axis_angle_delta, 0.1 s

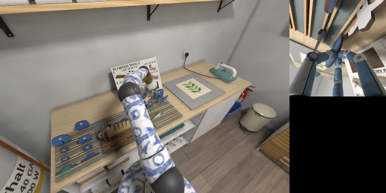R 609 -328 97, 0 -43 -90, 100 0 0, 0, tips 0 -11 146, 4 5 144, -5 5 145. Base. Camera 12 110 730, 64 -36 -68, -50 -87 0

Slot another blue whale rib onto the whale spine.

position: 0.0 0.0 0.4; rotation: 0.19 -0.88 0.43 0.1; gripper: 4.0; thumb: 0.0 3.1 -2.2; index: -3.2 -2.1 -3.3; middle: 3.3 -2.1 -3.5
base: 0.0 0.0 0.0
